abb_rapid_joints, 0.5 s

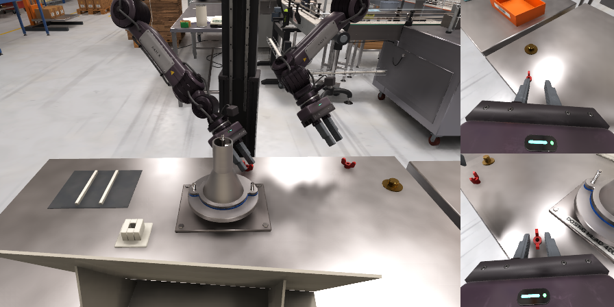R joints 18 18 -80 66 -1 -7 -152, 366 82 800, 35 64 -68, 87 -49 0, 30. L joints -19 29 -49 91 74 -46 -134, 297 329 867, 44 60 -67, 80 -60 0, 30. Torso joints 945. Base. Camera 1079 142 1296, -83 -13 -54, -15 99 0
T_ROB_R: MoveAbsJ [17.6,18.4,-80.0,66.3,-1.0,-7.3,-152.3], vmax, fine, tool0;
T_ROB_R: g_MoveTo 30.1;
T_ROB_L: MoveAbsJ [-18.8,29.1,-49.3,90.9,74.5,-46.0,-133.7], vmax, fine, tool0;
T_ROB_L: g_MoveTo 30.1;
Set_torso [944.7];
Set_base [0.0,0.0,0.0];

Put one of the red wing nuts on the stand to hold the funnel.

T_ROB_L: MoveAbsJ [-18.9,26.9,-47.8,84.9,72.3,-45.7,-127.6], vmax, fine, tool0;
